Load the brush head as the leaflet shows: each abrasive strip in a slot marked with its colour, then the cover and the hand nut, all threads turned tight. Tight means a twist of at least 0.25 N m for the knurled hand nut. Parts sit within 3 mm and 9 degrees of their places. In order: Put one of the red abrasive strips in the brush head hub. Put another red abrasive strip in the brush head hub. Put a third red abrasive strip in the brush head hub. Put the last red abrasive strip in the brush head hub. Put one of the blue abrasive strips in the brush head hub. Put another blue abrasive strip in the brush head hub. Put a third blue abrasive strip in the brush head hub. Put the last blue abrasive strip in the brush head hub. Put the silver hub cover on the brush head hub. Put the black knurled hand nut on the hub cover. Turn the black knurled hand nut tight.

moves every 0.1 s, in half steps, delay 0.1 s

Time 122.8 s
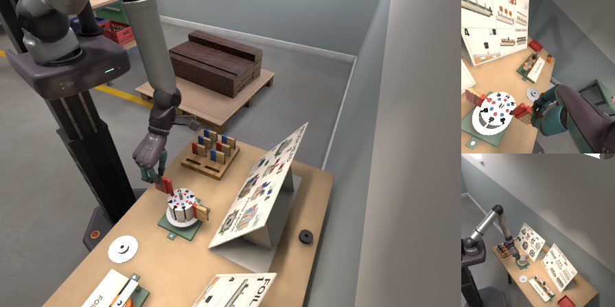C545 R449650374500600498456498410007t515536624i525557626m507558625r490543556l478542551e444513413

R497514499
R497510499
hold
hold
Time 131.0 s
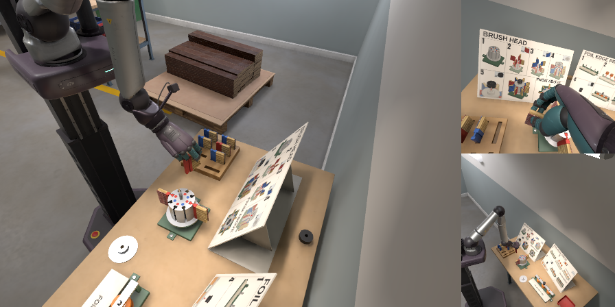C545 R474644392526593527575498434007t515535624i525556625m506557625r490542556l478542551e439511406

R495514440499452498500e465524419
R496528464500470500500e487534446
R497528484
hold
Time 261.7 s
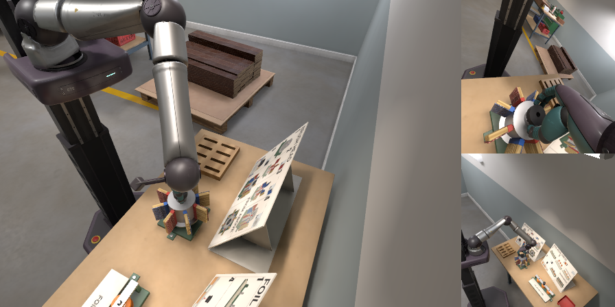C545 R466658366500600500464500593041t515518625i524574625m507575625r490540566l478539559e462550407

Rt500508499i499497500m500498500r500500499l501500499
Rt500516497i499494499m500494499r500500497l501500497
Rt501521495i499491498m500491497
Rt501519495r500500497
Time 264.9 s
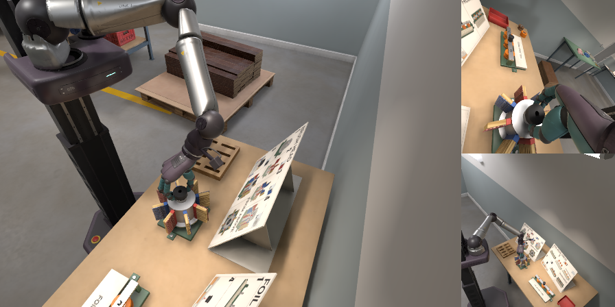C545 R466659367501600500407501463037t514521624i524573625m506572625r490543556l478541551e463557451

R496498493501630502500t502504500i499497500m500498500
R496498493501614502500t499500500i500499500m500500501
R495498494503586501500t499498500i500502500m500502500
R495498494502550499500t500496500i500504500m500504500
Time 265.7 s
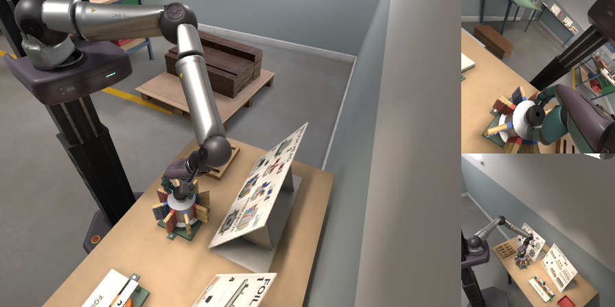C545 R466659366500600500406500535050t514514624i524580626m506579625r490542559l478540554e466560427

R497498499500376500500
R497496499500366500500r500499505l501499504e481490625
R496496497498362501500r500500502l500500502
R496496497497362499500r500500502
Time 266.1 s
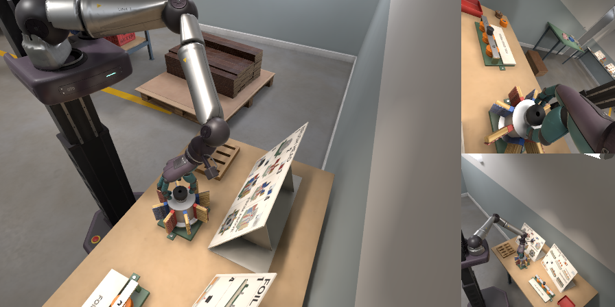C545 R466659366501600501409501458051t515514624i524580625m506579625r490540565l479539559e463558449

R497496499497362499500
R497498499497362499500
R496498497498360501500
R495498498496360502500
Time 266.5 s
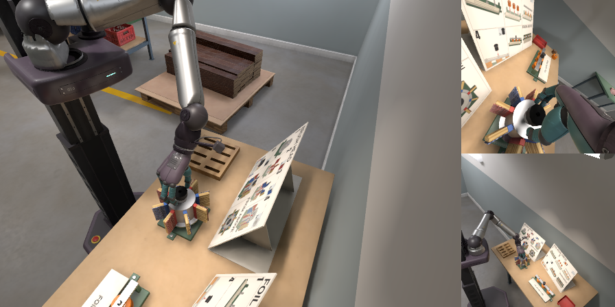C545 R466659366500600502465501406051t515514624i524580625m506579625r490541566l479539559e460547456

R495496498496362500500
R498496501496362497500e489392305
R504494503500360496500
R506496508502360495500e473458317
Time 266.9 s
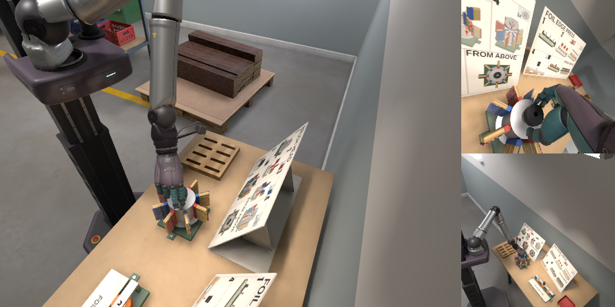C545 R465659365498600499532500405051t515514624i524580625m506579625r490541566l479539559e460532436

R504496509505360496500e470480339
R500498509503362496500e469498364
R496498506504362498500e471510381
R495498503504362498500
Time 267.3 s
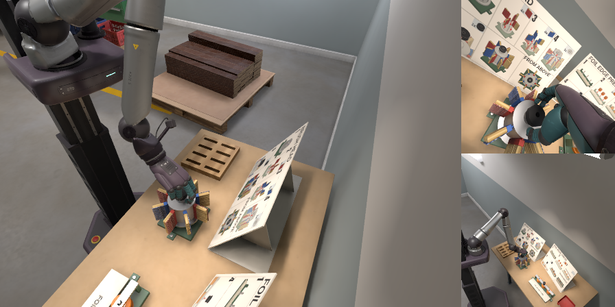C545 R466659366499600498594500465051t515514624i524580625m506579625r490541566l479539559e455527405

R494498501504362498500e485528427
R491498500504362498500
R491498500503362501500
R491498500503362501500
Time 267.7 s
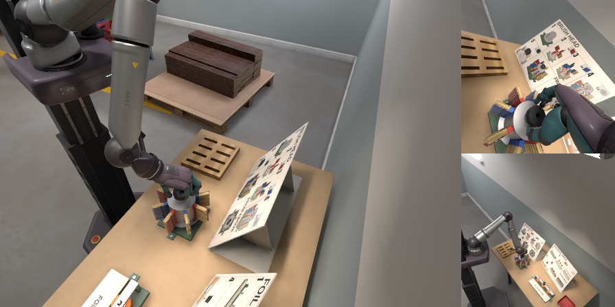C545 R466659367501600499591500542051t515514624i524580625m506579625r490541566l479539559e454532396

R492498497501362502500e518558496
R492498497501362502500
R494498496501362502500
R495498498501362502500
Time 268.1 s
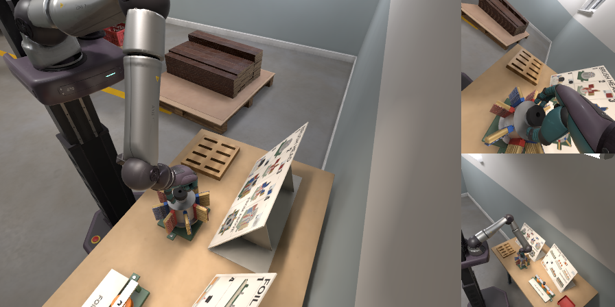C545 R466658366501600499534500594051t515514624i524580625m506579625r490541566l479539559e457540397

R496498497501370502500t500505500i500495500m500495500
R497498499501386502500
R497500499501414502500t500505500i500495500m500495500
R497500499500450500500t500504500i500495500m500495500
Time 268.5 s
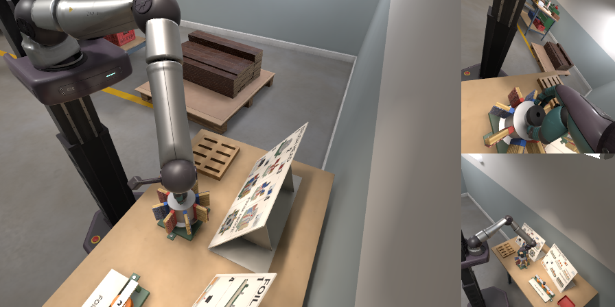C545 R466658366500600500468500595043t515517625i524575626m506575625r490541566l479539559e460547402

R496500497500478500500t500504500i500495500m500495500
R497498499t500499500i500495500m500495500
Rt500503499i500498499m500498499
Rt500512498i499495499m500495498r500500498l500500499
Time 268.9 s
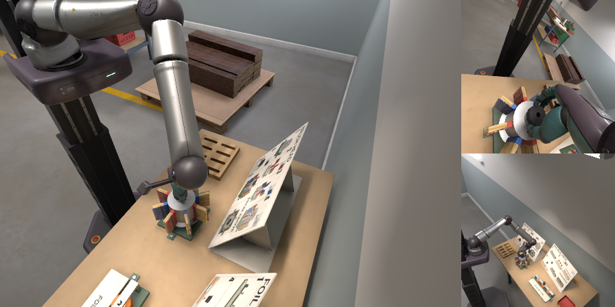C545 R466659366500600500459500591039t516518625i524572626m506572626r490541566l479539559e461548404

R497498499500506500500t501522495i499491498m500491497r500500497l501500497
R497498499500528500500t502530491i498486496m500486495
R497498499500558500500t502530491i498485496m500485495r500500497
R498498501500590500500t502527492r500500497l500500498
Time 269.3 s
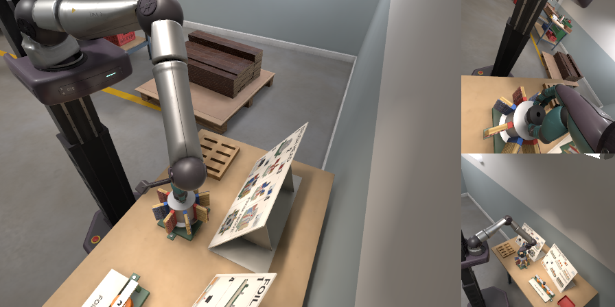C545 R466659366500600500466500594036t515521624i524571625m506572625r490540563l479539557e461547403

R498498501500614500500t502521495i498488498m500488497l500500498
R498498501500628500500r500500497l500500498
R497498499501634497500r500500497l501501498
R497498499501636497500l500501498
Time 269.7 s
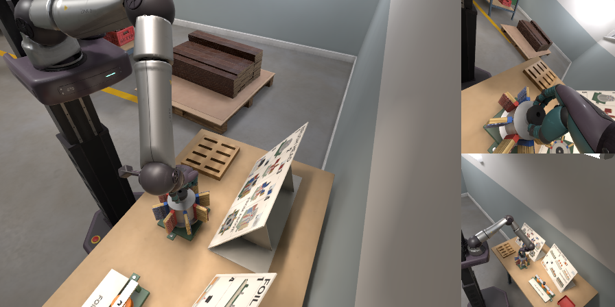C545 R466659366500600500529500596036t515520624i524571626m506572625r490540560l479539554e458543397

R497498499500636500500r500501497l500501498
R497498499500636500500t502524494m499488496l500501498e483450502
R497498499500636500500t502527492i498486496m499487495
R496498500500636500500t503530491i498485496m500485495r499501499l500501499e494458525
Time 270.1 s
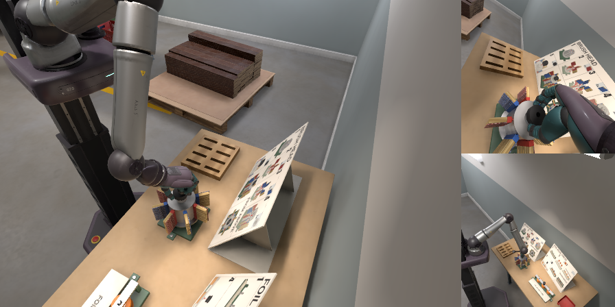C545 R466659366500600500592500539036t515520624i524571626m506571625r491541557l479541552e453532395

R497498499500636500500t503532490i498484495m500485494
R495498498500634500500r499501499e513474563
R495498498500634500500i498485496r500501499
R495498498498636501500
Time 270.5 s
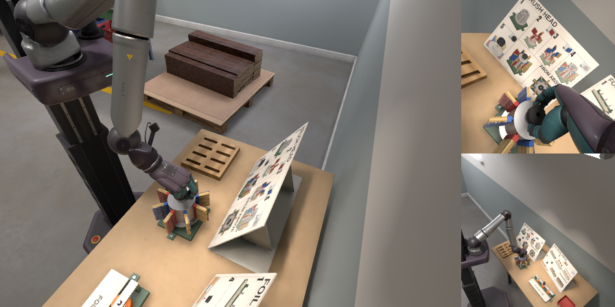C545 R466659366500600501596500473035t515520624i524570625m506571625r490542556l478542551e454527400

R495498498498636501500
R493498499498636501500e532516662
R493498499498636501500
R493500499498636501500t501528492i498486497m500487496r500501500
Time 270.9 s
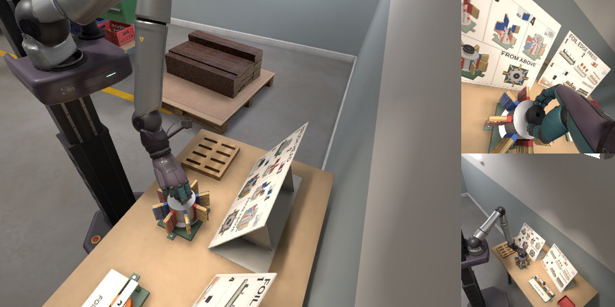C545 R466659366500600500550501414035t517520624i525571625m506571625r490543556l478542551e458526419

R494500501499632498500t499526493i498488497m500489497
R497498504499618498500t498529491i497486496m500488496e497640686
R499498503499604498500t498532490i497485496m500487495
R499498503498600501500
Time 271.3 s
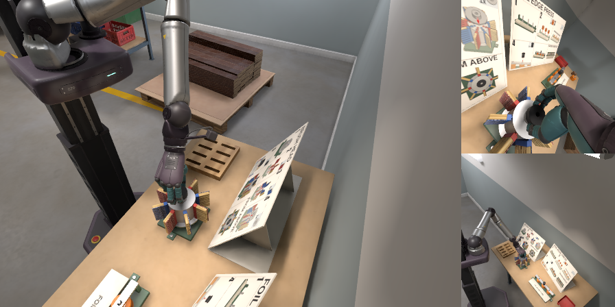C545 R466659366501600501473501404036t516520624i524571625m506571625r490543556l478542551e460547456

R496498502498600501500
R496498502499596503500m499485495
R496498500501590502500t503529492i498486496m499486495
R494498501501582502500t503526493i498487497m499487496
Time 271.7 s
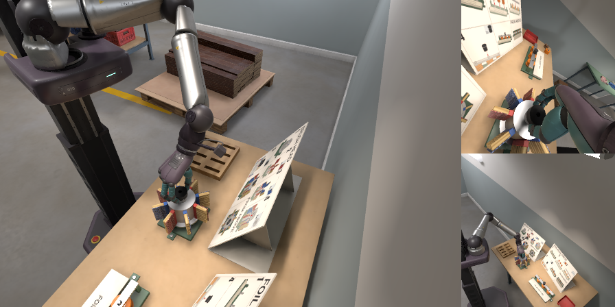C545 R466659366501600500431500428035t514521624i524571625m506571625r490543556l478542551e460558460

R494498501502578499500t503522494i498489497m500489496
R495498503502574499500
R496498502502572499500t503525493i497488497m500488496
R496498502502570499500t504529492i497486496m500486495
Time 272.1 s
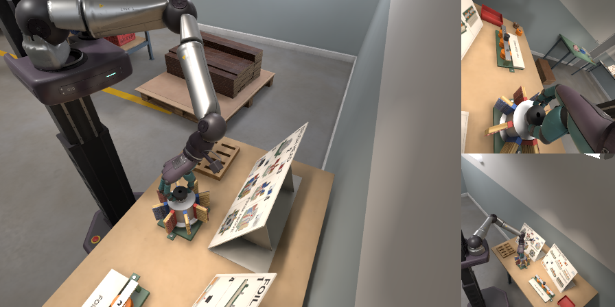C545 R466659366501600500405500469036t513520624i525570625m506571625r490543556l478542551e463562448

R496498502502570499500t506532491i497485496m499484495
R496498502502570499500
R497498504502570499500t509532490i497485496m499484494
R497498504502568499500t511531490
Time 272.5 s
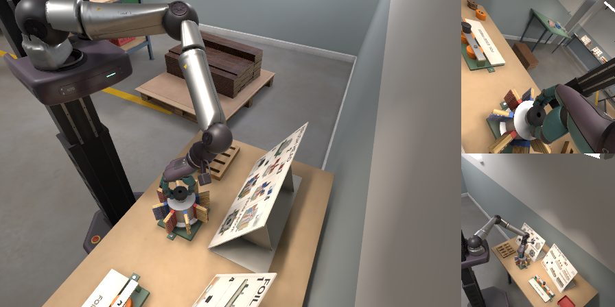C545 R466659366500600499400500503035t509521624i525570625m507572625r490543556l478542551e465562440

R497498504502566499500
R497498504502552499500t515532490
R497498504502536499500
R497498504502522499500t519532490m497483494
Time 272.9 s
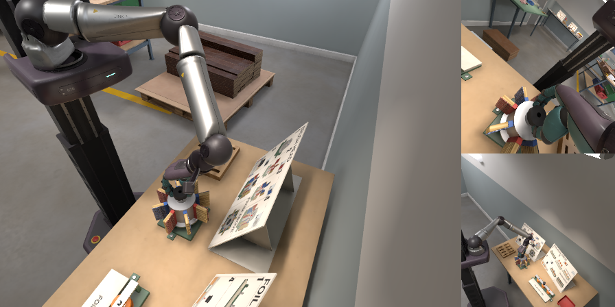C545 R465659366500600499406500535035t506521623i525569625m508572625r490543556l478542551e466562430

R497498504501518497500
R497498499500496500500t521533490
R497498499t522533490
Rt523533489i496486496
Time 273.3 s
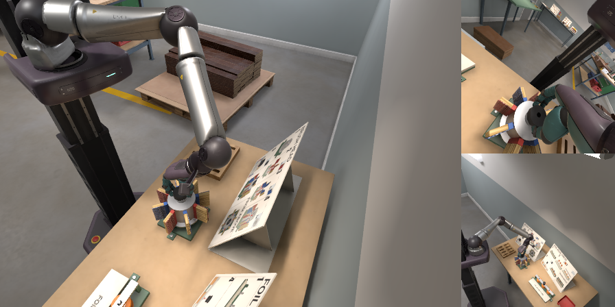C545 R466659366499600500407499537035t507521624i525569625m506572625r490543556l478542551e466561429

hold
hold
Rt512519496i498491498m500491497
Rt501502500i500499500m500499500
Rt500498500i501502500m500502500
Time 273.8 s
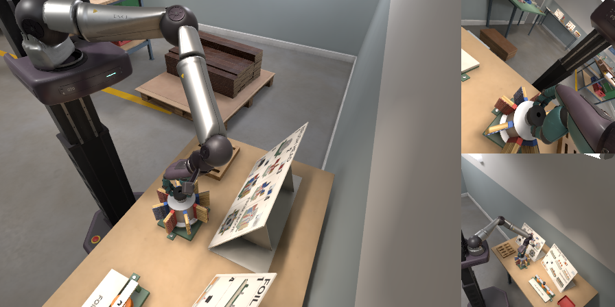C545 R466659366499600499406499535035t508521624i524570625m506572625r490543556l478542551e466561429

Rt501496500i500504500m500504500
Rt504491500i500509500m500509500r500499502l500499501
Rt507492501i499509500m500508500r500497503l500498504
Rt506496501i499506500m500504500r500498507l500499503
